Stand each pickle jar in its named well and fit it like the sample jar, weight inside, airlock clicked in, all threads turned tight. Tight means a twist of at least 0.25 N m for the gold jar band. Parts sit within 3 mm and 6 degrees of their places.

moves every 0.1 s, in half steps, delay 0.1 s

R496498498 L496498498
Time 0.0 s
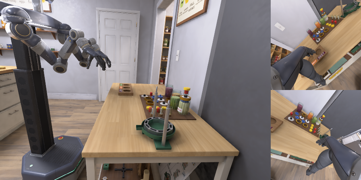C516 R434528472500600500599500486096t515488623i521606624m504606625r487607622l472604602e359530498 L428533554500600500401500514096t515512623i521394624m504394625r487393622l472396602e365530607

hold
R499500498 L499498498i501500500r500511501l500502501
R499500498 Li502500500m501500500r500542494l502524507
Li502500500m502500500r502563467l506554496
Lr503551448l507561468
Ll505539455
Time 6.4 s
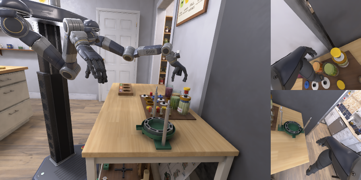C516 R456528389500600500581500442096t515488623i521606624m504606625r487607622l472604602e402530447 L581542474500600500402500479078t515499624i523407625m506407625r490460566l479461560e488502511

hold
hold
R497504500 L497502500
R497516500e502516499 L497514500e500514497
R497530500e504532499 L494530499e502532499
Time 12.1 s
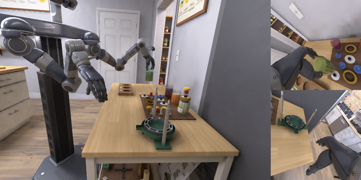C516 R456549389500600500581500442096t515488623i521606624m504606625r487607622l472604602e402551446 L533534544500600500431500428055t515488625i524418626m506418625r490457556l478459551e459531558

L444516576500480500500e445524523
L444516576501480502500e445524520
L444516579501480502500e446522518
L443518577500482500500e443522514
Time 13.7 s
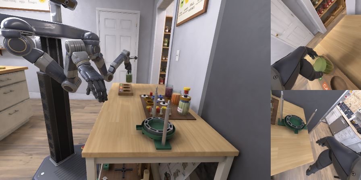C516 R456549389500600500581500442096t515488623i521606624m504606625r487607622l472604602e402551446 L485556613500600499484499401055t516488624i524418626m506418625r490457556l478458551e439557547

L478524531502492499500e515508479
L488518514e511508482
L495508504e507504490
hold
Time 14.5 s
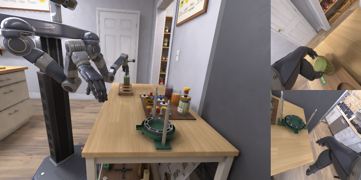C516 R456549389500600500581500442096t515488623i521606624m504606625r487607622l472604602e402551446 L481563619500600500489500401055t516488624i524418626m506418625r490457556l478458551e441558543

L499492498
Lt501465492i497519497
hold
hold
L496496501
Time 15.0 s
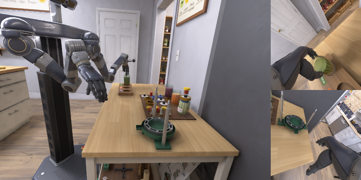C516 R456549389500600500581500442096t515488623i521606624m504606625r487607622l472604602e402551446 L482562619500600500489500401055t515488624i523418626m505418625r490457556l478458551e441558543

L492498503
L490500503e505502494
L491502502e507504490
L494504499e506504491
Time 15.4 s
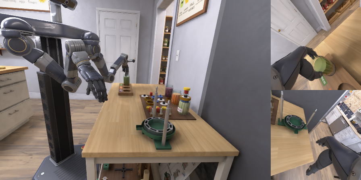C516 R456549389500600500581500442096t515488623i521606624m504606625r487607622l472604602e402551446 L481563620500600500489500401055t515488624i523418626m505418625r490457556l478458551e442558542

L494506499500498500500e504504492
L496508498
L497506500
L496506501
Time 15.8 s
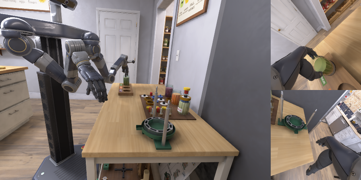C516 R456549389500600500581500442096t515488623i521606624m504606625r487607622l472604602e402551446 L480566619500600500489500401055t515488624i523418626m505418625r490457556l478458551e442559540

L496506501
L496506498
L496506498
L497506500
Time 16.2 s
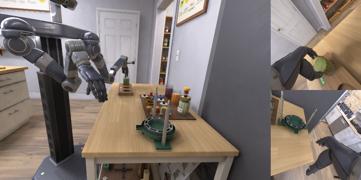C516 R456549389500600500581500442096t515488623i521606624m504606625r487607622l472604602e402551446 L480568620500600500489500401055t515488624i523418626m505418625r490457556l478458551e441560539

L497506500
hold
L496504498
hold
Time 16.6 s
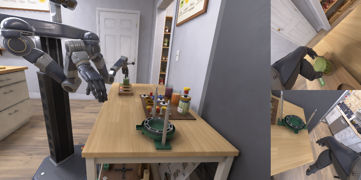C516 R456549389500600500581500442096t515488623i521606624m504606625r487607622l472604602e402551446 L480569619500600501489501401055t515488624i523418625m505418625r490457556l478458551e441561539

L497496500
hold
hold
hold
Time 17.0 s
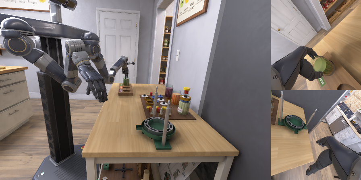C516 R456549389500600500581500442096t515488623i521606624m504606625r487607622l472604602e402551446 L480569620500600500489500401055t515488624i523418626m505418625r490457556l478458551e441560539

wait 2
L497498500
L499500498
hold
L498502497
hold
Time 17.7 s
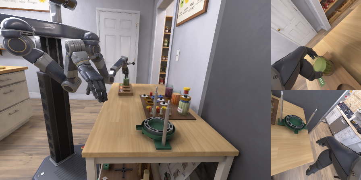C516 R456549389500600500581500442096t515488623i521606624m504606625r487607622l472604602e402551446 L481569619500600501489501401055t515488624i523418626m505418625r490457556l478458551e441561539

L497502500
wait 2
L497504500t500473495i499514498m501514497
Lt500491499i500505499m501505499
L494502499t500501500i500499500m500499500
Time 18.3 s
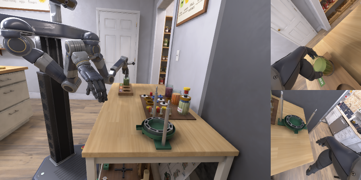C516 R456549389500600500581500442096t515488623i521606624m504606625r487607622l472604602e402551446 L481569619500600501489501401056t515489624i524418625m506418625r490457556l478458551e441561539

L496500501t500502500i499497500m499498500
L496496501t500502500i499497500m499496500
L497488500t500503500i499496500m500495500
L497472500t500512499i500489500m500489500r500502504l501502503
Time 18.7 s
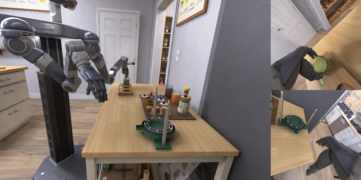C516 R456549389500600500581500442096t515488623i521606624m504606625r487607622l472604602e402551446 L481569619500600500490500401063t515493624i523414625m505414625r490457556l478458551e441560539

L501458494500502500500t500510500i501492500m501492500r500501503l501503505
L523456471500510500500t500505500r500502507l500501503
L547460446500518500500r500501504l500501505
L559472429500522500500t500498500r500500504
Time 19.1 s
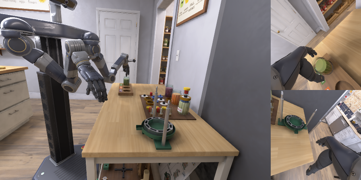C516 R456549389500600500581500442096t515488623i521606624m504606625r487607622l472604602e402551446 L486560613500600500482500402080t515501624i524406625m506407625r490459562l478460555e445559540

L566482421500524500500r500500502l501501504
L568490420499524498500r500500502
L568494420499524498500r500500502e513502483
L568496420500524500500r500500502e511502484
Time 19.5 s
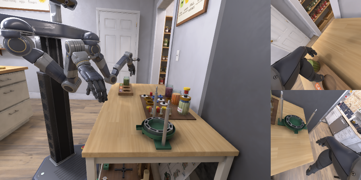C516 R456549389500600500581500442096t515488623i521606624m504606625r487607622l472604602e402551446 L502558595500600500465500406079t515500624i524406625m506407625r490459565l479461559e448560535

L568496420500524500500r500501501
L568496420499524498500
L568496420499524498500
L568498420500526500500
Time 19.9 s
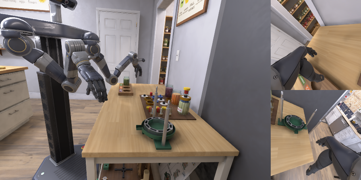C516 R456549389500600500581500442096t515488623i521606624m504606625r487607622l472604602e402551446 L517557578500600500448500415078t515500624i524406625m506407625r490460566l479461559e452559531

L566498421500526500500
L566498421499524498500
L568496420499524498500e527486490
L568496420500524500500e528484491
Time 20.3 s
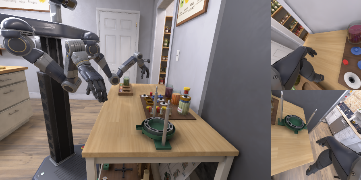C516 R456549389500600500581500442096t515488623i521606624m504606625r487607622l472604602e402551447 L533557560500600500432500426078t515500624i524406625m506407625r490460566l479461559e458557528

L568496420500524500500
L568496420499524498500
L565496420499524498500
L565498420500524500500
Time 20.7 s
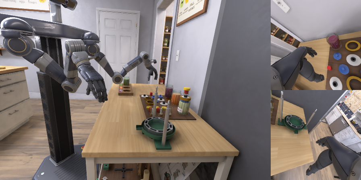C516 R456549389500600500581500442096t515488623i521606624m504606625r487607622l472604602e402551447 L549557542500600500420500440078t515500624i524406625m506407625r490460566l479461559e465553524

L568496420499526498500
L568496420499526498500
L566496421500524497500
L566498421500524497500
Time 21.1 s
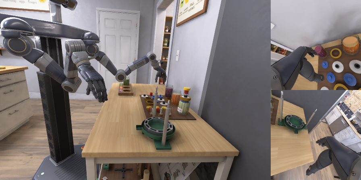C516 R456549389500600500581500442096t515488623i521606624m504606625r487607622l472604602e402551447 L565557524499600500410499457079t515500624i524406625m506407625r490460566l479461559e474546518

L568500420499524498500e538456477
L568502420499524498500
L566504421500524497500
L563510426500522497500
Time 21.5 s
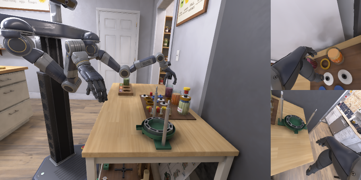C516 R456549389500600500581500442096t515488623i521606624m504606625r487607622l472604602e402551447 L580558506499600500403499474079t515500624i524406625m506407625r490460566l479461559e483535512

L552518436499520498500
L535522457499514498500
L518520477500508497500
L506512491
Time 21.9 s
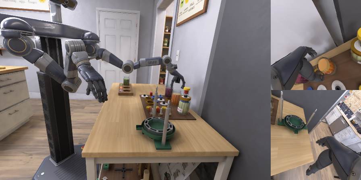C516 R456549389500600500581500442096t515488623i521606624m504606625r487607622l472604602e402551447 L589563495499600500401499486079t515500624i524406625m506407625r490460566l479461559e487526506

hold
hold
hold
hold
hold
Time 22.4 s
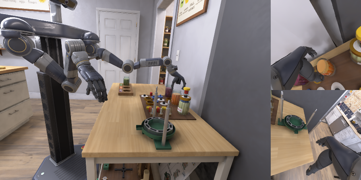C516 R456549389500600500581500442096t515488623i521606624m504606625r487607622l472604602e402551447 L590563495500600500401500486079t515500624i524406625m506407625r490460566l479461559e487526506

L496498501
hold
L496498501
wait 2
L496514501t500494500i500505500m500505500
L496532501
L496532501t500494500i500505500m500505500
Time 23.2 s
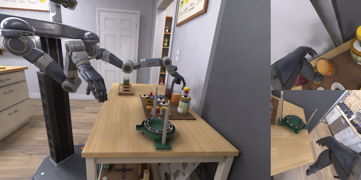C516 R456549389500600500581500442096t515488623i521606624m504606625r487607622l472604602e402551447 L589566496500600500401500486073t515497624i524409625m506409625r490460566l479461559e487527506

L496520498t500494500i500505500m500505500
L496508498t500495500i500505500m500505500
Lt500495500i500505500m500505500
Lt500501500i500505500m500505500
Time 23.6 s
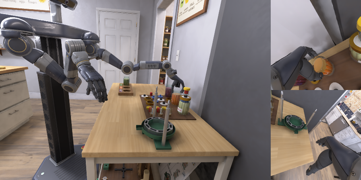C516 R456549389500600500581500442096t515488623i521606624m504606625r487607622l472604602e402551447 L589570495500600500401500486061t515491624i524415625m506415625r490460566l479461559e486528506

Lt500501500i500505500m500505500
Lt500494500i500502500m500502500
Lt501479498i499507500m500507499r500500498l500499498
Lt502466494i499513498m500512497r500500497l501500497
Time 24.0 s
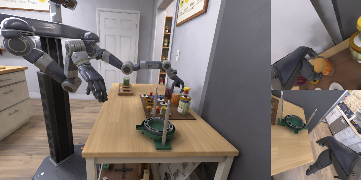C516 R456549389500600500581500442096t515488623i521606624m504606625r487607622l472604602e402551447 L590570495500600500401500486058t515491624i524418625m506418625r490460566l479461559e486528506

Lt502463492i498516498m500515496r500500497l501500497
Li498518497m500518495r500500497l501500498
L497496500t502464491r500500497l500500498
L497482500r500500497l500500498
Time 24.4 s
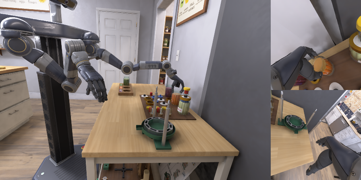C516 R456549389500600500581500442096t515488623i521606624m504606625r487607622l472604602e402551447 L589570495500600500401500486055t515489624i524419625m506418625r490460562l479461556e486528506

L496466501r500500497l500500498
L492440506499498498500
L481422511499496498500i499518497r500499497l500499498
L466420525500492500500
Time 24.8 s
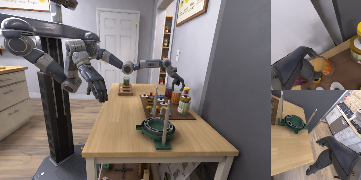C516 R456549389500600500581500442096t515488623i521606624m504606625r487607622l472604602e402551447 L589563496500600500401500484055t515488624i524419625m506418625r490460559l479461553e486528507

L453430537500486500500
L441444548500482500500r499499499l500499499
L433460554500480500500
L430474559501480502500e475536533
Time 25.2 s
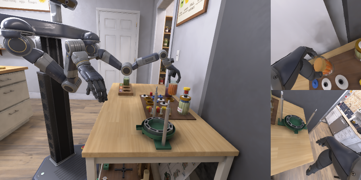C516 R456549389500600500581500442096t515488623i521606624m504606625r487607622l472604602e402551447 L578549505501600500404501474055t515488624i525419625m507418625r490459557l478459552e483535512

L428484561501478502500t504464491r500498499l500499499e472536533
L426494562501478502500
L426500562500478503500
L428502561498478501500
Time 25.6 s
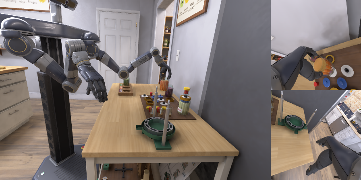C516 R456549389500600500581500442096t515488623i521606624m504606625r487607622l472604602e402551447 L563547519501600500409501458055t515488624i525419625m507418625r490457556l478458551e475544519

L428504561500478500500
L428506561501478502500
L426506562501478502500
L426506562501478502500
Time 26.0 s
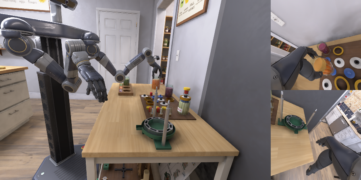C516 R456549389500600500581500442096t515488623i521606624m504606625r487607622l472604602e402551447 L547549533501600500418500443055t516488624i525419625m507418625r490457556l478458551e467552522

L428508561500478503500
L428506561500478500500e463522517
L428506561500478500500
L428506561501478502500
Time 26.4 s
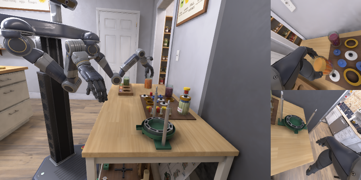C516 R456549389500600500581500442096t515488623i521606624m504606625r487607622l472604602e402551447 L532552546501600500429501430055t516488624i525419625m507418625r490457556l478458551e458558525

L428506561501478502500
L428506561500478500500
L428506561500478500500
L428506561500478500500
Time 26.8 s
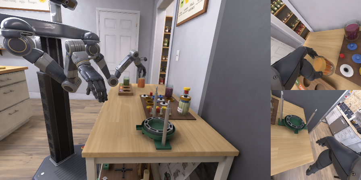C516 R456549389500600500581500442096t515488623i521606624m504606625r487607622l472604602e402551446 L516554560501600500441500419055t516488624i525419625m507418625r490457556l478458551e450562526

L428506558500478500500
L428506558501478502500e470510510
L430506559501478502500
L430508559500478500500
